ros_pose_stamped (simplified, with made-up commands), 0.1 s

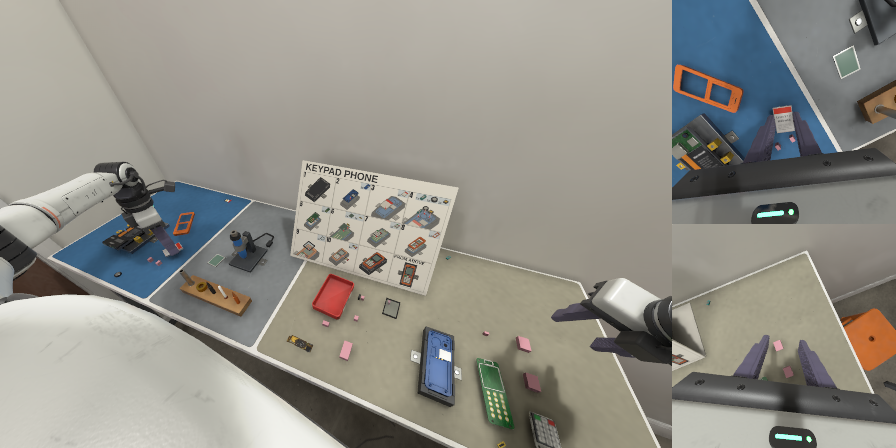R 515 -276 141, 41 -3 -91, -35 -93 -13, 54. L 304 728 33, 0 0 -100, -28 -96 0, 33. Base. Head 29 43. Camera 143 40 571, 64 35 -68, 48 -88 0
right_pose: {position: {x: 0.5151, y: -0.2757, z: 0.1413}, orientation: {x: -0.959, y: 0.189, z: -0.211, w: 0.026}}
right_gripper: {position: 0.0545}
left_pose: {position: {x: 0.3038, y: 0.7278, z: 0.0329}, orientation: {x: -0.990, y: 0.139, z: 0.000, w: 0.000}}
left_gripper: {position: 0.0332}
base: {forward: 0.0000, left: 0.0000, turn_left: 0.000}
head: {pan: 0.504, tilt: 0.747}

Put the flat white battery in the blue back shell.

left_pose: {position: {x: 0.3039, y: 0.7129, z: 0.0479}, orientation: {x: -0.991, y: 0.135, z: -0.001, w: 0.006}}
left_gripper: {position: 0.0295}
